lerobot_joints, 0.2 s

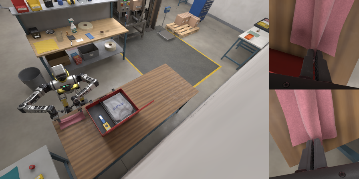R joints 100 46 -85 104 -92 91 -36, 482 -184 76, 25 3 -97, 97 6 25, 3. L joints 115 22 -104 98 -82 81 -12, 468 56 75, 26 4 -97, -96 -6 -26, 5. Torso joints 250. Base. Camera 1283 107 1512, -45 39 -80, 51 85 13
{"right_j1.pos": 100.1, "right_j2.pos": 46.0, "right_j3.pos": -85.1, "right_j4.pos": 103.9, "right_j5.pos": -91.7, "right_j6.pos": 90.8, "right_j7.pos": -35.6, "right_grip.pos": 3, "left_j1.pos": 115.4, "left_j2.pos": 22.0, "left_j3.pos": -103.6, "left_j4.pos": 98.0, "left_j5.pos": -82.2, "left_j6.pos": 81.4, "left_j7.pos": -12.4, "left_grip.pos": 5, "t1.pos": 249.6, "forward.pos": 0.0, "left.pos": 0.0, "turn_left.pos": 0.0}

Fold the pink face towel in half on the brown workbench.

{"right_j1.pos": 100.1, "right_j2.pos": 46.0, "right_j3.pos": -85.1, "right_j4.pos": 103.9, "right_j5.pos": -91.7, "right_j6.pos": 90.8, "right_j7.pos": -35.6, "right_grip.pos": 0, "left_j1.pos": 115.4, "left_j2.pos": 22.0, "left_j3.pos": -103.6, "left_j4.pos": 98.0, "left_j5.pos": -82.2, "left_j6.pos": 81.4, "left_j7.pos": -12.4, "left_grip.pos": 6, "t1.pos": 249.6, "forward.pos": 2.3, "left.pos": 0.0, "turn_left.pos": 0.0}
